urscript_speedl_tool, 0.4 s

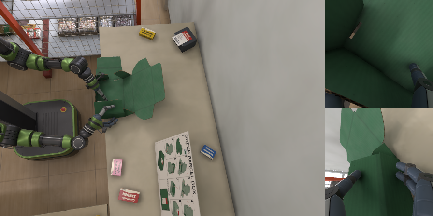R -174 1215 365, 72 38 58, 4 81 -59, 74, tips 0 -47 145, 12 44 147, -12 44 147. L -286 1294 529, 11 99 -2, 65 -8 -75, 126, tips 0 76 145, 12 -74 147, -12 -74 147. Base. Camera 2103, 8 95 32, 100 -8 0

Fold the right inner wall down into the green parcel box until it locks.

speedl(in_tool([-0.005, 0.006, 0.027, -0.18, -0.10, -0.21]), a=5) # right
rq_move(229) # right
set_thumb([0.000, 0.082, -0.019]) # right
set_index([0.000, -0.062, -0.010]) # right
set_middle([0.000, -0.062, -0.010]) # right
speedl(in_tool([0.000, 0.000, 0.000, 0.00, 0.00, 0.00]), a=5) # left
rq_move(18) # left
set_thumb([0.000, -0.001, 0.003]) # left
set_index([0.000, 0.000, 0.000]) # left
set_middle([0.000, 0.000, 0.000]) # left
set_base([0.000, 0.000, 0.000])
